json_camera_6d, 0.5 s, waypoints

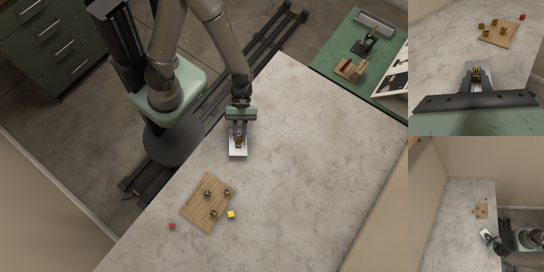R 133 8 934, -1 96 28, -100 -1 0, 19. Camera 1790, 0 -35 -94
{"arm": {"position": [0.133, 0.008, 0.934], "rotation": [0.000, 0.283, -0.959, -1.000, -0.007, -0.003], "gripper": 0.019}}

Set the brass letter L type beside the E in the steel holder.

{"arm": {"position": [0.130, 0.016, 0.938], "rotation": [-0.008, 0.296, -0.955, -1.000, -0.008, 0.005], "gripper": 0.000}}
